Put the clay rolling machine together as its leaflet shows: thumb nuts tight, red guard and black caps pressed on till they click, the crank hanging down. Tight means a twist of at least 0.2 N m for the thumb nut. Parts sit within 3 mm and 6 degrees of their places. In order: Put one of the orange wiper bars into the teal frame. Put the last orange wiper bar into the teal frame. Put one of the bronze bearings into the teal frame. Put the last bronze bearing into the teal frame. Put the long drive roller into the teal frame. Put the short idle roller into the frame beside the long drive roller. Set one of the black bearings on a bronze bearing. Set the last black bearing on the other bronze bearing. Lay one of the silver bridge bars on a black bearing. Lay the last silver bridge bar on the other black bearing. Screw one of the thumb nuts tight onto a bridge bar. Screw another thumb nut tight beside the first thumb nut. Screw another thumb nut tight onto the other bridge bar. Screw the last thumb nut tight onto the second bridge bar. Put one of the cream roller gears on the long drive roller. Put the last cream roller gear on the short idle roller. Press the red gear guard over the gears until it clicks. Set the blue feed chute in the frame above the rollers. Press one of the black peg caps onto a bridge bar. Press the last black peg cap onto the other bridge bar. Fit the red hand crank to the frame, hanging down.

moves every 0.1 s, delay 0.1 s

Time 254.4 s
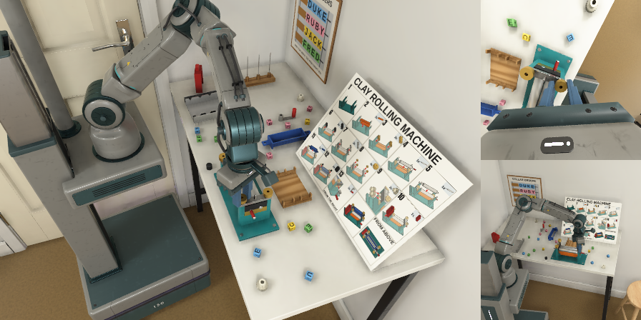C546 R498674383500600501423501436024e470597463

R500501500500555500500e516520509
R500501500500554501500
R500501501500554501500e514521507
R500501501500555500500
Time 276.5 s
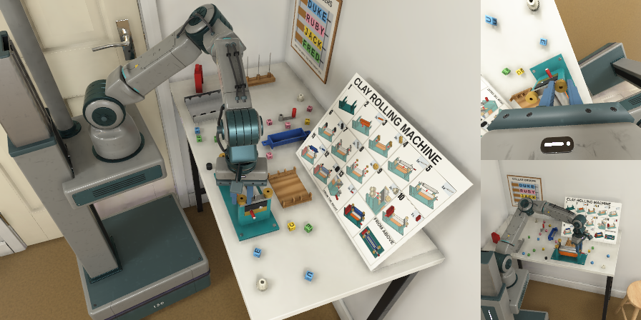C546 R498675383500600500401500512024e477607468

R500500501501555500500
R500500501501555500500e512521502
R500500501500555501500
R500500501500555501500e510519501
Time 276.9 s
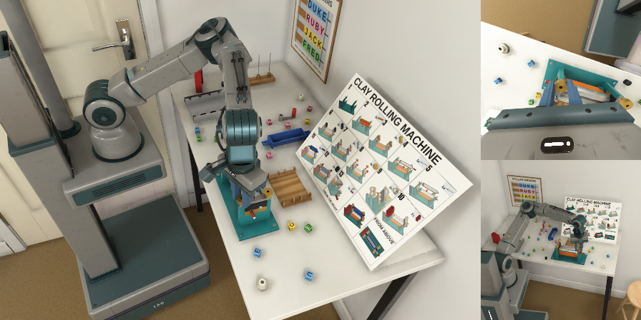C546 R498675383500600501441500581024e483616469

R500500500500554500500
R500500500500554500500e508518499
R500500500500554500500
R501500500500546500500e506515499
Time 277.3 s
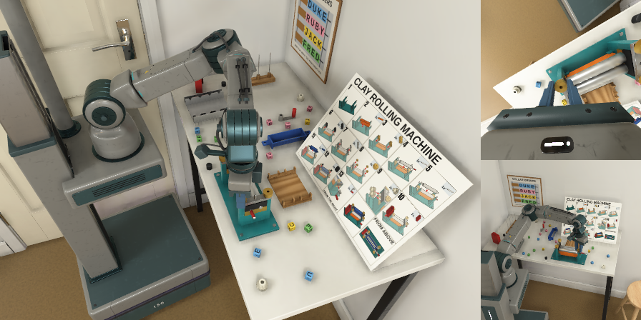C546 R498675383500600500518500598024e486624470

R501500500500535500500
R501500500500520500500
hold
R501500500500501500500
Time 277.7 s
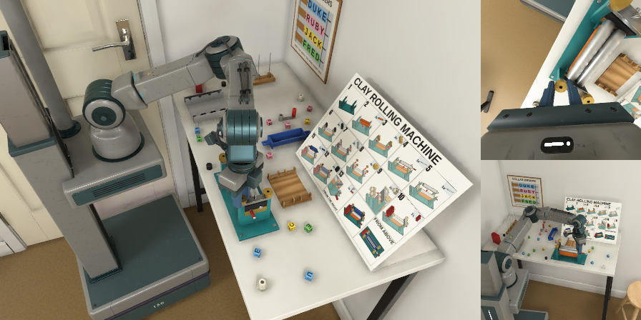C546 R498675383500600500558500582024e488628469

hold
R500500500
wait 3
R500500500500484500515
R501500500500467500509e496490501
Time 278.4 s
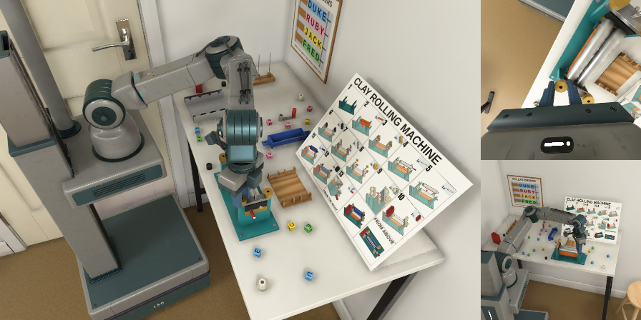C546 R498675383500600500556500583024e488628469

R501500500500455500500
R500500500500448500500e494485501
R499500501500445500500
R500500500500445500500e492483500
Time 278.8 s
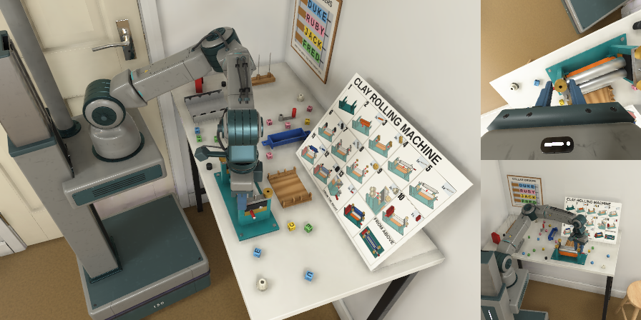C546 R498675383500600500490500600033e486622470

R500499500500445500500
R500499500500445500500e490482498
R500499500500445500500
R500500500500446500500e490481496
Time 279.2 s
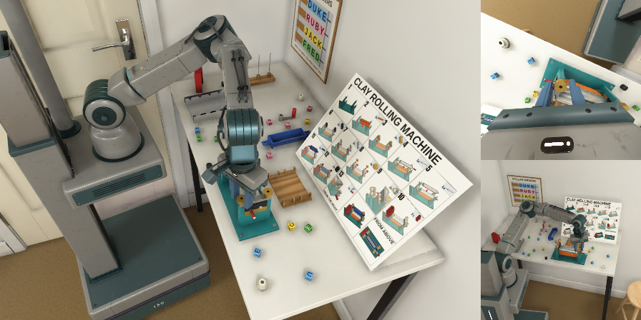C546 R498675383500600500420499561033e482615469

R499500500500446500500
R499500500500445500500e488481495
R500500500500445500500
R500500500500445500500e487482493
